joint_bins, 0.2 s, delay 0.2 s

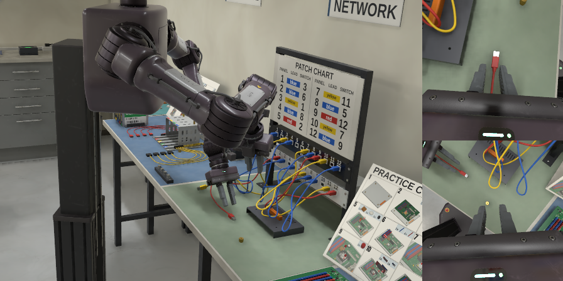R joints 65 28 -81 108 -70 -25 92, 412 36 264, 14 34 -93, 93 -38 0, 23. L joints 36 68 -101 97 -2 1 43, 343 242 48, 32 -49 -81, -85 -53 -1, 23. Torso joints 926. Base. Camera 336 -1365 805, -4 95 -31, 100 6 4

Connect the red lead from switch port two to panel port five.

128 128 128 128 128 128 128 53 126 121 128 119 129 129 127 52 128 128 128 128
